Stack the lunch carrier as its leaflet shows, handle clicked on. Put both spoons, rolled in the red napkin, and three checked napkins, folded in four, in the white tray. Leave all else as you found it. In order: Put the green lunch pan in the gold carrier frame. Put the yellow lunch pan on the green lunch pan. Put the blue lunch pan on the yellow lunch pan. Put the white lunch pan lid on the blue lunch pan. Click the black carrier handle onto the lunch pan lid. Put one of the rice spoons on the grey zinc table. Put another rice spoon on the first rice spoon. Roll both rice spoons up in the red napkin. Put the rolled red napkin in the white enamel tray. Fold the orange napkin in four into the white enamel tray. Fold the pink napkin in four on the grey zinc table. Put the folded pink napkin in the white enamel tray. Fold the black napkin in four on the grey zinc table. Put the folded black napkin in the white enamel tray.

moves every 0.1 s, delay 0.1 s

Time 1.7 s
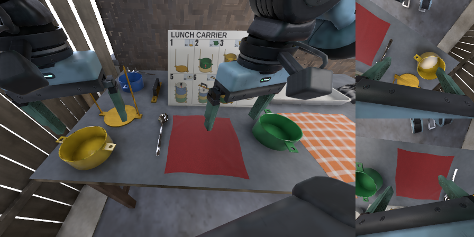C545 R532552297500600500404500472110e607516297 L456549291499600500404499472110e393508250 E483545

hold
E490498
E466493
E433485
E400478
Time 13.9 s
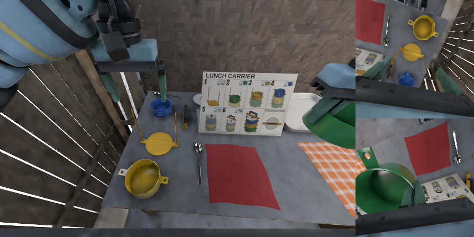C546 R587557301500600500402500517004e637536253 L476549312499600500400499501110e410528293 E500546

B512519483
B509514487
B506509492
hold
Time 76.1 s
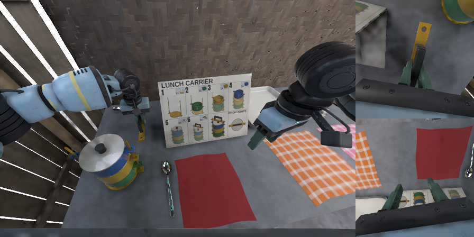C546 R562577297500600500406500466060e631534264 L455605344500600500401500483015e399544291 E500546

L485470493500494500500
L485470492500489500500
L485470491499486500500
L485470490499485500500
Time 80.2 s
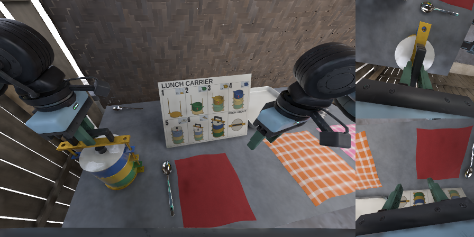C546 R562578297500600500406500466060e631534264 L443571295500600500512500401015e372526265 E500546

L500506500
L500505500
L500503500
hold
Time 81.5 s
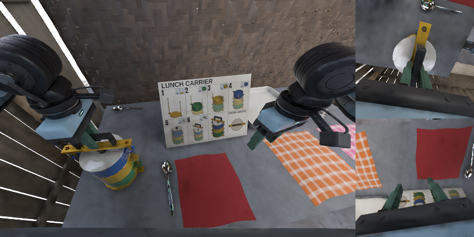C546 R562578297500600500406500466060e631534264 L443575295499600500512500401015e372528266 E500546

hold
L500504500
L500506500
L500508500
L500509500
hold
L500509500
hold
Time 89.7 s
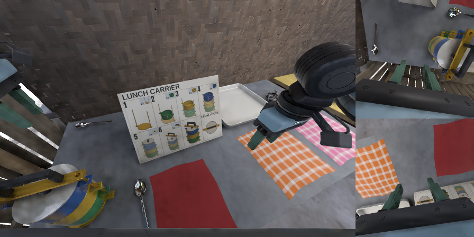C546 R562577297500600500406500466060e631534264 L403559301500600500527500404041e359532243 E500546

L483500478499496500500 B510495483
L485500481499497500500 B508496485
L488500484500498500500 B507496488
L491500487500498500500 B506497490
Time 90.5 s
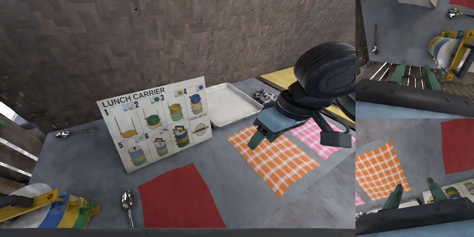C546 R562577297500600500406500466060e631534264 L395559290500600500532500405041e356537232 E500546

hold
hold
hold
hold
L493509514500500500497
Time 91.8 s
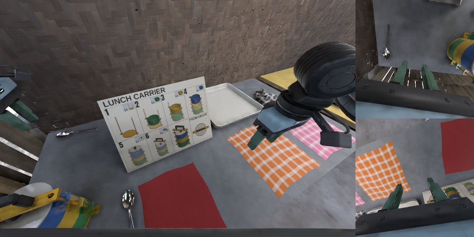C546 R562577297500600500406500466060e631534264 L382575316500600500531500405034e359538245 E500546

L484525531e507501519
L486528528e508501519
L488531527e509504520
L489535525501500500497e509507520
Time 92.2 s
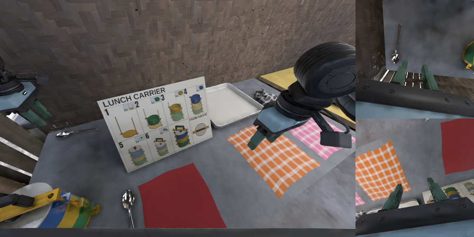C546 R562577297500600500406500466060e631534264 L376587328500600499531500405034e363539254 E500546

L489536523
L489537522
L489536523
L490536523
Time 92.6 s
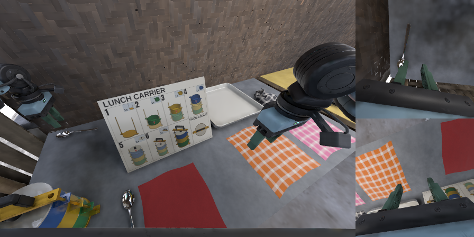C546 R562578297500600500406500466060e631534264 L371602338500600500531500405031e368544263 E500546

L491534521
L494521513
hold
hold
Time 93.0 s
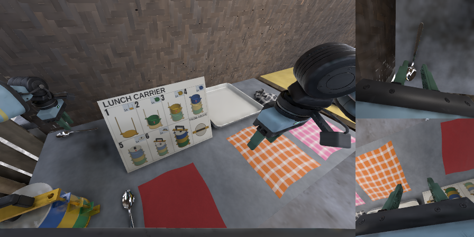C546 R562578297500600500406500466060e631534264 L368614345500600500531500405031e372548268 E500546

hold
L499517500500499500497
L497532499500499500495
L498529499
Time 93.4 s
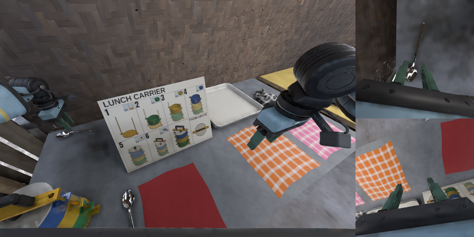C546 R562578297500600500406500466060e631534264 L367618345500600500531500405026e373551269 E500546

L499516500
L501509500
L500508500
L500505500
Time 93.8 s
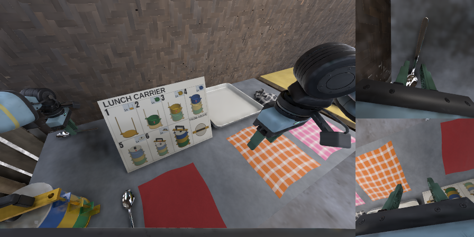C546 R562577297500600500406500466060e631534264 L367625345500600500531500405026e374553270 E500546

L500502500500500500497
hold
L500500500500500500477
hold
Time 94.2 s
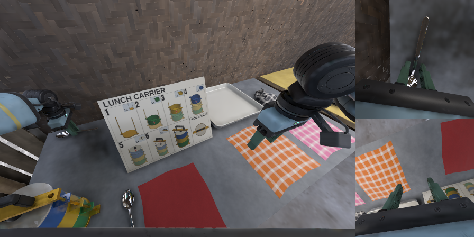C546 R562578297500600500406500466060e631534264 L367626345500600500531500405016e374553270 E500546

hold
hold
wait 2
L501485498
L502470495
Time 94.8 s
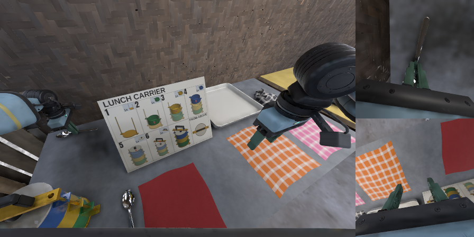C546 R562578297500600500406500466060e631534264 L367626344500600500531500405005e373552269 E500546

L504463493
L506465490
L507465489e490484486
L508465488e491483487
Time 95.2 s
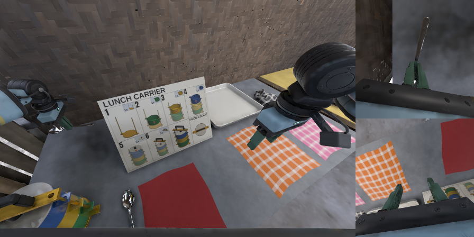C546 R562578297500600500406500466060e631534264 L369611341500600501532501405005e368546263 E500546

L508465487
L508465487
L509466486
L510467484
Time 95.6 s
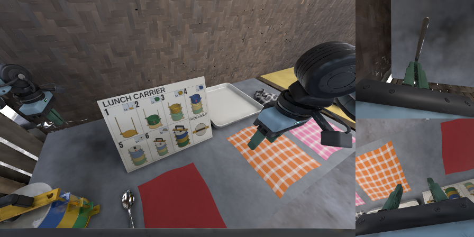C546 R562577297500600500406500466060e631534264 L373595336500600501532501405005e365540258 E500546

L512467482499499500500
L514468480499498500500
L516469478500497500500
L517470476500497500500
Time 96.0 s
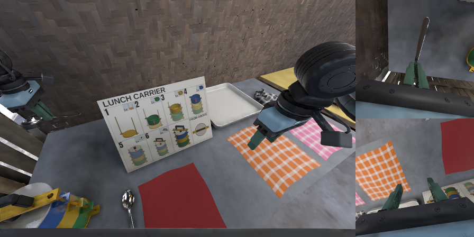C546 R562577297500600500406500466060e631534264 L378581328500600501534501406005e362537252 E500546

L517469475499497499500
L518470476499497499500
L519472476499496500500
L520474474499497500500
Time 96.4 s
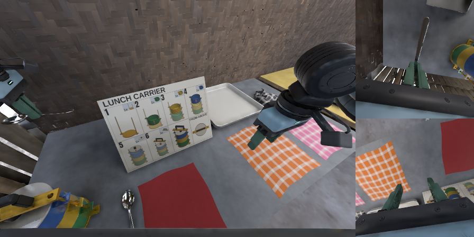C546 R562577297500600500406500466060e631534264 L386568317500600501538501408005e360535247 E500546

L523478472e497493489
L526483471
L529486470
L528488471
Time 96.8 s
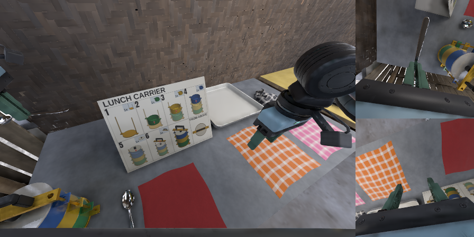C546 R562577297500600500406500466060e631534264 L394561307499600501540501408005e359533244 E500546

L518493482
L507498494
hold
L500500501500499500500
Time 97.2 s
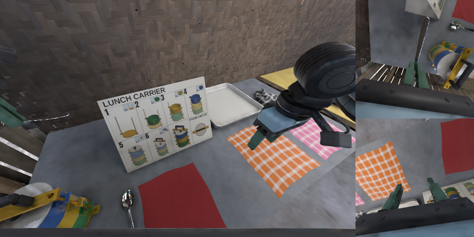C546 R562577297500600500406500466060e631534264 L402557299500600500540500408005e359532242 E500546

L500500500
L500500500500500500500
hold
B496497505
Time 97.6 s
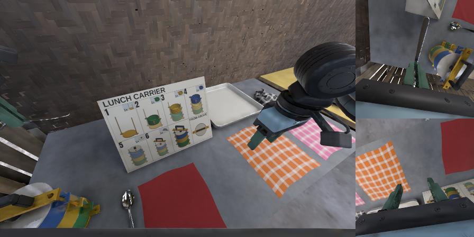C546 R562577297500600500406500466060e631534264 L402557299500600500541500409005e359533242 E500546

B489491513
B481484522
B473478530
B467473538
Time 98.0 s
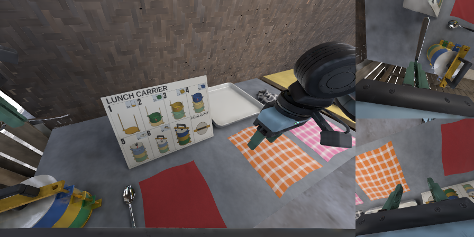C546 R562577297500600500406500466060e631534264 L402558299500600500541500409005e360532238 E500546

B463469544
B459465549
B457463551
B456462552
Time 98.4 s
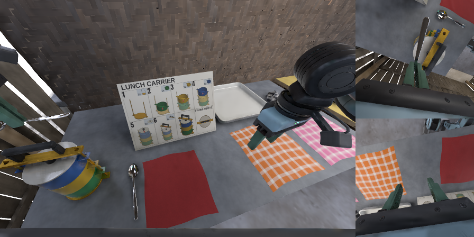C546 R562577297500600500406500466060e632534264 L402558299500600500541500409005e360532237 E500546

B457463551
B459465549
B463468545
B467472539
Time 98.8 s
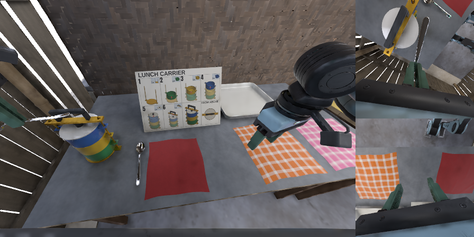C546 R562577297500600500406500466060e631534265 L402557299500600500541500409005e360533238 E500546

B473477532
B480483524
B487489516
hold
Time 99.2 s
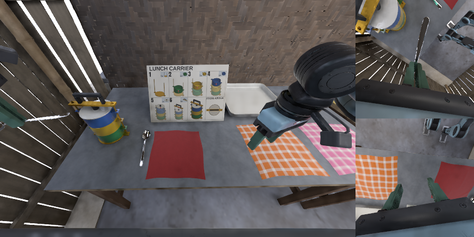C546 R561577297500600500406500466060e630534265 L402557299500600500541500409005e359533242 E500546

hold
hold
L516507503500503500500 B499499501
L534513503500506500500
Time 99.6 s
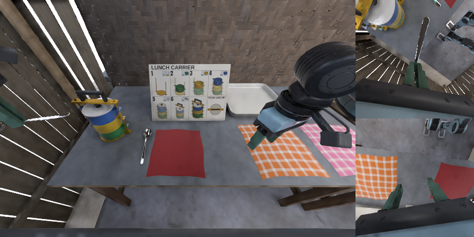C546 R562577297500600500406500466060e631534264 L402558299500600500540500409005e360532243 E500546

L542516504500507500500
L540516506500506500500
L538517506500506499500
L539517505500507499500e514495525
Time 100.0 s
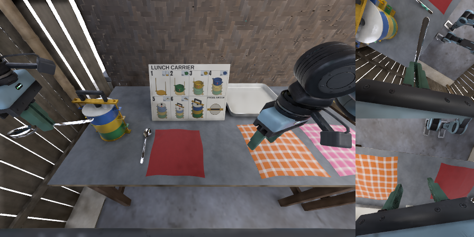C546 R562577297500600500406500466060e631534264 L419565301499600500531500405005e364531254 E500546

L540516504500507500500e517494527
L539515505500507500500e518495527
L538517505500507500500
L537518505500506499500
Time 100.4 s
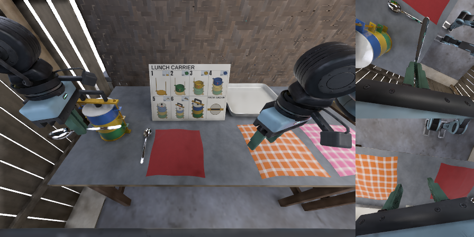C546 R562577297500600500406500466060e631534264 L436572303499600500521500402005e372529266 E500546

L537522505500505499500
L535524505500505500500
L534525505500504500500
L533526505500504500500
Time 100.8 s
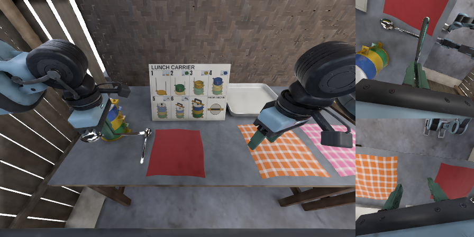C546 R562577297500600500406500466060e631534264 L450580305500600499514499401005e379531275 E500546

L533526505501504499500e526507522
L533527505501504499500e527508521
L533527505500504500500e529510521
L532527505500503500500e528511519
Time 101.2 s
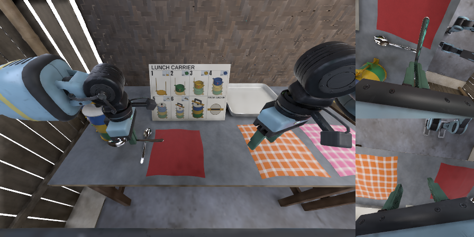C546 R562577297500600500406500466060e631534264 L466593307500600500507500400005e394536287 E500546

L533526505501504499500
L533527505500504500500
L533526504500504500500
L532526504500503500500
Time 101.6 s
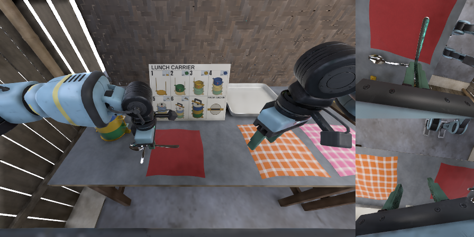C546 R562577297500600500406500466060e631534264 L478603309500600499502499400005e403540292 E500546

L530526503501502500500
L528526502
L525524501
L520522501
